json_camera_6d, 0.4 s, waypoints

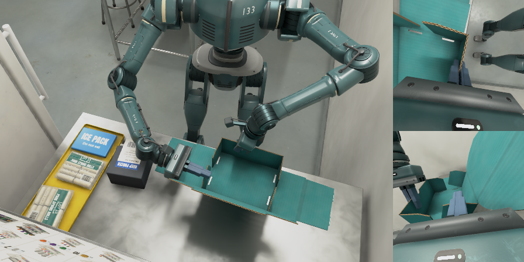R 32 133 1018, 92 37 -9, -36 75 -56, 0. L 143 56 1131, -27 46 84, 36 -76 53, 2. Base. Camera 1005, -1 -60 -80
{"right": {"position": [0.032, 0.133, 1.018], "rotation": [0.139, -0.551, -0.823, -0.359, 0.746, -0.560], "gripper": 0.000}, "left": {"position": [0.143, 0.056, 1.131], "rotation": [-0.892, -0.450, -0.040, 0.361, -0.764, 0.535], "gripper": 0.002}, "base": [0.000, 0.000, 0.000]}

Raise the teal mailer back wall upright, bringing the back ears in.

{"right": {"position": [0.041, 0.121, 1.041], "rotation": [0.146, -0.545, -0.826, -0.352, 0.752, -0.558], "gripper": 0.000}, "left": {"position": [0.142, 0.058, 1.130], "rotation": [-0.894, -0.446, -0.043, 0.354, -0.762, 0.542], "gripper": 0.001}, "base": [0.000, 0.000, 0.000]}
